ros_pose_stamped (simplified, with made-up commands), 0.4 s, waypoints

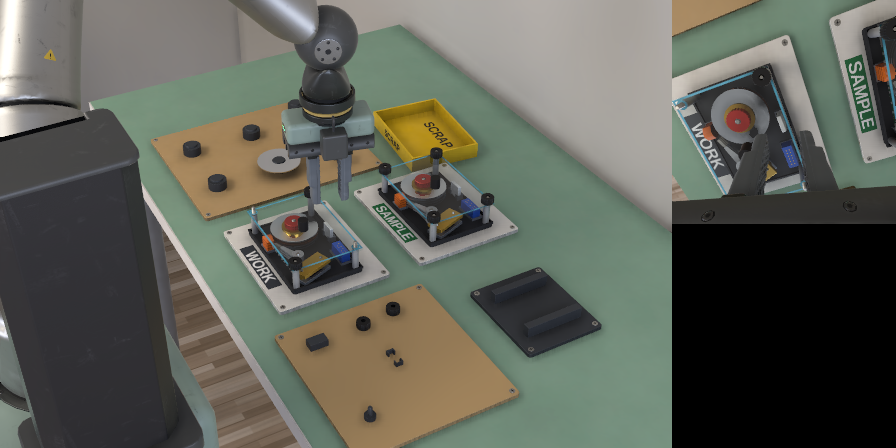R 210 -395 887, 0 0 -100, -26 -97 0, 27. Base. Camera -770 94 1657, 71 -36 -60, -46 -89 -2
pose: {position: {x: 0.2104, y: -0.3955, z: 0.8868}, orientation: {x: -0.992, y: 0.129, z: 0.000, w: 0.000}}
gripper: {position: 0.0266}
base: {forward: 0.0000, left: 0.0000, turn_left: 0.000}

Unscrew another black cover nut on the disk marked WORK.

pose: {position: {x: 0.2656, y: -0.3953, z: 0.8717}, orientation: {x: -0.835, y: 0.550, z: 0.001, w: 0.001}}
